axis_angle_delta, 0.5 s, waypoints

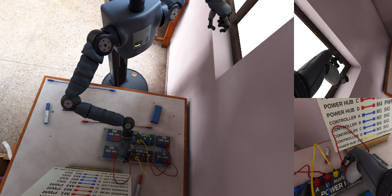R 598 -405 73, 69 9 -71, 14 -99 0, 3, tips 18 34 106, 18 59 108, 6 46 63, -10 43 55, -22 42 51. L 386 212 537, 50 0 -87, -87 0 -50, 12, tips 17 -28 106, 17 -66 108, 6 -43 74, -10 -40 66, -21 -39 60. Base. Camera 552 -450 1044, -19 34 -92, 62 77 16

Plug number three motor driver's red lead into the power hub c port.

right position: 0.0 0.0 -1.2; gripper: 0.0; thumb: 0.0 0.6 -0.3; index: 0.1 -0.8 -0.5; middle: 0.0 0.0 0.0; ring: 0.0 0.0 0.0; little: 0.0 0.0 0.0
left gripper: 1.2; thumb: 0.0 0.0 0.0; index: 0.0 0.0 0.0; middle: 0.0 0.0 0.0; ring: 0.0 0.0 0.0; little: 0.0 0.0 0.1
base: 0.0 0.0 0.0
